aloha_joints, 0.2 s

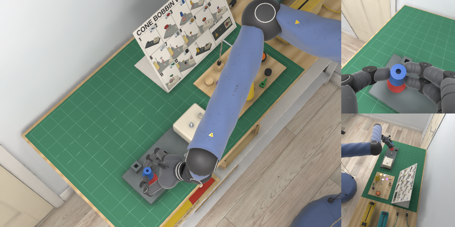R joints 96 8 -108 96 -71 -41 -92, 892 124 955, 71 -1 -71, -2 -100 -1, 24, tips 0 -25 158, 15 19 160, -15 23 160. Torso joints 717. Base. Camera 603 506 2366, 18 -39 -90, -95 -30 -6
[1.668, 0.139, -1.885, 1.670, -1.232, -0.724, -1.608, 0.16, 0.000, -0.025, 0.158, 0.015, 0.019, 0.160, -0.015, 0.023, 0.160, 0.717, 0.000, 0.000, 0.000]

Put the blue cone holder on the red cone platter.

[1.664, 0.140, -1.886, 1.668, -1.228, -0.725, -1.611, 0.06, 0.000, -0.018, 0.155, 0.015, 0.015, 0.158, -0.015, 0.015, 0.157, 0.717, 0.000, 0.000, 0.000]
